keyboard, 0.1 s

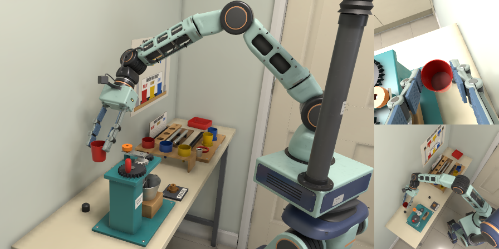R -230 403 903, -26 76 -59, -92 0 40, 46. Camera 621, 2 34 94, 100 -7 0

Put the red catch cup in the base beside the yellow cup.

> d10 r6 w22 e3 x2
